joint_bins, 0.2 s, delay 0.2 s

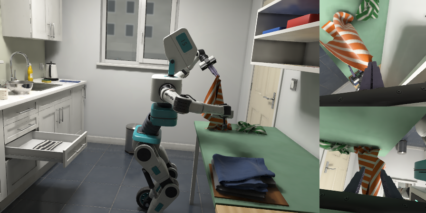R joints 88 80 -98 112 -23 52 -86, 404 -161 968, 8 94 -34, -100 8 0, 50. L joints 118 60 -68 114 114 -74 147, 425 117 1217, 49 -62 -62, 81 5 58, 2. Torso joints 286. Base. Camera 14 -1828 1353, 0 98 -20, 100 2 7

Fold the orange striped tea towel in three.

128 128 128 128 128 128 128 99 128 128 128 128 128 128 128 0 128 128 128 128
